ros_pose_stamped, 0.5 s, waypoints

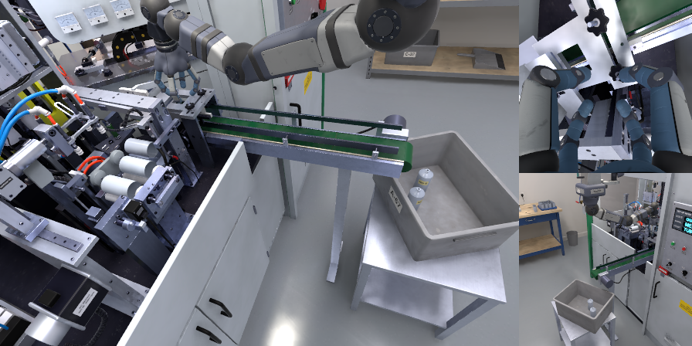R 584 -137 1048, 16 -4 -99, -34 94 -9, 54, tips 0 -36 146, 34 0 146, 0 34 146, -36 -1 146. Base. Camera -2 475 1504, 35 -57 -74, -92 -36 -15
pose: {position: {x: 0.5841, y: -0.1367, z: 1.0477}, orientation: {x: -0.175, y: 0.981, z: -0.032, w: 0.075}}
gripper: {position: 0.0545}
thumb: {thumb_x: 0.0000, thumb_y: -0.0362, thumb_z: 0.1463}
index: {index_x: 0.0345, index_y: -0.0001, index_z: 0.1461}
middle: {middle_x: -0.0003, middle_y: 0.0343, middle_z: 0.1460}
ring: {ring_x: -0.0362, ring_y: -0.0009, ring_z: 0.1464}
base: {forward: 0.0000, left: 0.0000, turn_left: 0.000}

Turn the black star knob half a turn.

pose: {position: {x: 0.5733, y: -0.1374, z: 1.0757}, orientation: {x: -0.261, y: 0.939, z: -0.109, w: 0.198}}
gripper: {position: 0.0837}
thumb: {thumb_x: 0.0000, thumb_y: -0.0495, thumb_z: 0.1463}
index: {index_x: 0.0492, index_y: 0.0000, index_z: 0.1460}
middle: {middle_x: 0.0001, middle_y: 0.0501, middle_z: 0.1461}
ring: {ring_x: -0.0499, ring_y: 0.0004, ring_z: 0.1464}
base: {forward: -0.0001, left: 0.0000, turn_left: 0.000}
